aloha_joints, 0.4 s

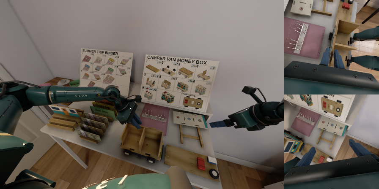R joints 98 69 -103 118 -97 54 14, 474 -236 201, 40 31 -86, 61 -79 -1, 110. L joints 77 57 -93 114 -81 53 -41, 403 126 125, 0 -54 -84, -100 1 0, 15. Torso joints 385. Base. Head 16 39. Camera 112 24 565, 75 22 -62, 28 -96 0
[1.341, 0.998, -1.627, 1.985, -1.418, 0.928, -0.723, 0.14, 1.713, 1.202, -1.805, 2.057, -1.686, 0.939, 0.236, 1.00, 0.385, 0.000, 0.000, 0.000, 0.283, 0.674]

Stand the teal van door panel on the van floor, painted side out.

[1.400, 1.166, -1.570, 2.004, -1.324, 1.089, -0.829, 0.14, 1.714, 1.202, -1.805, 2.057, -1.686, 0.940, 0.237, 1.00, 0.385, 0.000, 0.000, 0.000, 0.282, 0.675]
